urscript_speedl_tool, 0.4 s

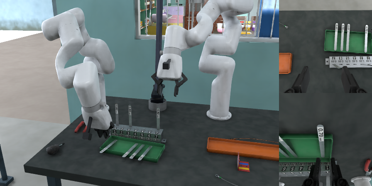R -160 541 1022, 14 92 36, -94 0 35, 18. L 109 404 1112, -15 86 -49, -96 0 29, 60. Camera 636, -1 35 94, 100 2 0

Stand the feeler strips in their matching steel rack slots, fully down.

speedl(in_tool([0.004, -0.017, 0.009, 0.00, -0.01, 0.01]), a=5) # right
rq_move(204) # right
speedl(in_tool([0.049, -0.236, 0.012, 0.00, 0.00, 0.00]), a=5) # left
rq_move(84) # left
